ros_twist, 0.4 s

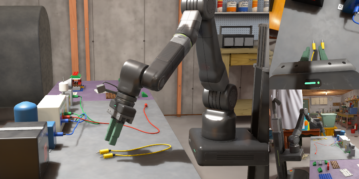R 501 400 821, 35 15 -93, 39 -92 0, 30. Base. Camera 421 1417 1189, 0 -98 -20, -100 0 -1

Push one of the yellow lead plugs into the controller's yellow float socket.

twist: {linear: {x: 0.007, y: 0.006, z: -0.046}, angular: {x: 0.00, y: 0.00, z: -0.02}}
gripper: {position: 0.030}
cmd_vel: {linear: {x: 0.000, y: 0.000}, angular: {z: 0.000}}
